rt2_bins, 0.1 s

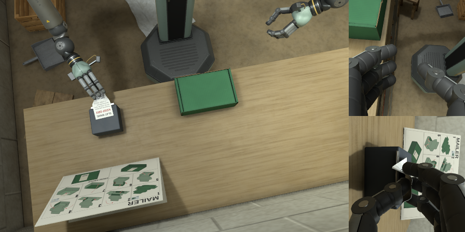R 478 -446 965, 88 41 -25, 22 11 97, 0, tips 0 -4 143, 23 4 145, 0 9 147, -23 2 145. L 371 299 1065, -1 -77 -64, -100 1 1, 27, tips 0 23 144, 23 -21 146, 0 -21 146, -23 -21 146. Base. Camera 838 -192 2009, -19 4 -98, 19 98 0

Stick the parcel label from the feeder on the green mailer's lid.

0 121 128 136 127 132 128 255 128 128 128 128 128 128 128 128 128 128 128 128 128 128 128 128 128 128 199 128 128 128 128 128 128 128 128 128 128 128 128 128 128 128
